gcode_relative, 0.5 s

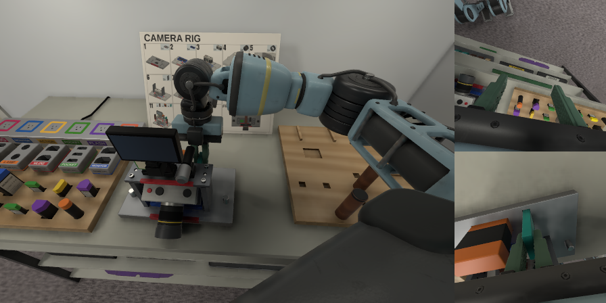R 527 -122 78, -18 11 -98, -52 -85 0, 12. L 367 271 270, 0 0 -100, 42 91 0, 70. Base. Head -27 47. Camera 201 -36 463, 61 -31 -73, -45 -89 0

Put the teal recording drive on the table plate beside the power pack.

T1 G91 G1 X-0.3 Y-0.7 Z-11.2 A0.0 B0.0 C0.0 S0.3
